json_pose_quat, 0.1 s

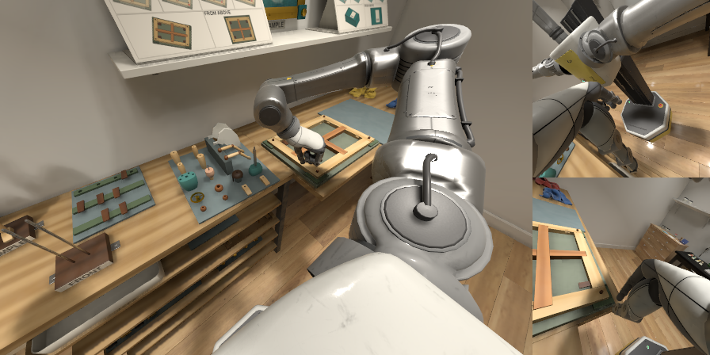R 383 -432 118, 8 -16 -98, -73 -69 5, 0, tips 16 38 134, 17 63 135, 7 47 80, -11 43 71. L 307 361 218, 0 0 -100, 71 71 0, 104, tips 9 10 133, 25 -112 135, 6 -113 135, -11 -113 131. Base. Head -38 46. Camera 117 -50 499, 54 -43 -72, -62 -78 0
{"right": {"position": [0.383, -0.432, 0.118], "rotation": [0.058, 0.915, -0.393, 0.067], "gripper": 0.000, "thumb": [0.016, 0.038, 0.134], "index": [0.017, 0.063, 0.135], "middle": [0.007, 0.047, 0.080], "ring": [-0.011, 0.043, 0.071]}, "left": {"position": [0.307, 0.361, 0.218], "rotation": [0.000, 0.384, 0.923, 0.002], "gripper": 0.104, "thumb": [0.009, 0.010, 0.133], "index": [0.025, -0.112, 0.135], "middle": [0.006, -0.113, 0.135], "ring": [-0.011, -0.113, 0.131]}, "base": [0.000, 0.000, 0.000], "head": [-0.668, 0.800]}

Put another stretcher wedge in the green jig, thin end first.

{"right": {"position": [0.383, -0.363, 0.118], "rotation": [0.059, 0.874, -0.479, 0.058], "gripper": 0.001, "thumb": [0.017, 0.038, 0.135]}, "left": {"position": [0.306, 0.361, 0.218], "rotation": [0.001, 0.384, 0.923, 0.001]}}
